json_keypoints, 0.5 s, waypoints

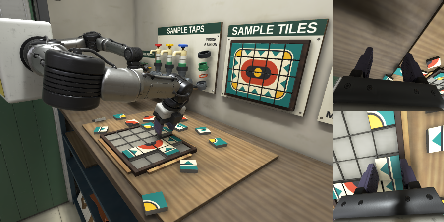R 297 -518 63, 7 39 -92, 99 -17 0, 47. L 461 -133 124, 0 0 -100, 0 -100 0, 60. Base. Camera -188 -984 352, 69 65 -32, 69 -72 2
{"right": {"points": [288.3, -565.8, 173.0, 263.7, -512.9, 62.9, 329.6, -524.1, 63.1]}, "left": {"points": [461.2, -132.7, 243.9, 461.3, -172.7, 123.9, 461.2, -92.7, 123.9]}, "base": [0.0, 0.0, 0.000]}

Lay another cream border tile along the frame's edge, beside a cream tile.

{"right": {"points": [288.3, -565.8, 161.0, 267.7, -513.5, 50.9, 325.7, -523.5, 51.1]}, "left": {"points": [461.4, -132.7, 244.0, 461.5, -172.7, 124.0, 461.5, -92.7, 124.0]}, "base": [0.0, 0.1, 0.000]}
